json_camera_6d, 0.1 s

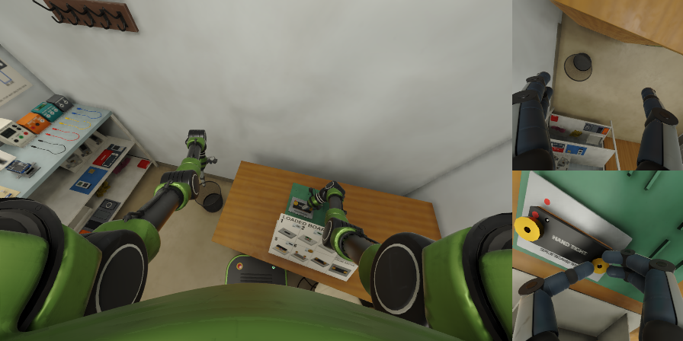R 328 231 1050, 0 51 86, 96 -23 14, 13, tips 0 -13 126, 12 14 131, -12 19 132. L -287 13 994, 0 52 86, -3 85 -52, 126, tips 0 75 145, 12 -74 147, -12 -74 147. Base. Camera 1062, 0 -52 -86
{"right": {"position": [0.328, 0.231, 1.050], "rotation": [-0.269, -0.827, 0.494, 0.963, -0.229, 0.140], "gripper": 0.013, "thumb": [0.000, -0.013, 0.126], "index": [0.012, 0.014, 0.131], "middle": [-0.012, 0.019, 0.132]}, "left": {"position": [-0.287, 0.013, 0.994], "rotation": [1.000, 0.027, -0.017, -0.031, 0.855, -0.518], "gripper": 0.126, "thumb": [0.000, 0.075, 0.145], "index": [0.012, -0.074, 0.147], "middle": [-0.012, -0.074, 0.147]}, "base": [0.000, 0.000, 0.000]}

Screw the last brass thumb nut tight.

{"right": {"position": [0.329, 0.235, 1.050], "rotation": [-0.243, -0.832, 0.499, 0.970, -0.208, 0.127], "gripper": 0.000, "thumb": [0.000, -0.003, 0.120], "index": [0.012, 0.005, 0.124], "middle": [-0.012, 0.003, 0.124]}, "left": {"position": [-0.287, 0.013, 0.993], "rotation": [1.000, 0.027, -0.016, -0.031, 0.855, -0.518], "gripper": 0.126, "thumb": [0.000, 0.075, 0.145], "index": [0.012, -0.074, 0.147], "middle": [-0.012, -0.074, 0.147]}, "base": [0.000, 0.000, 0.000]}
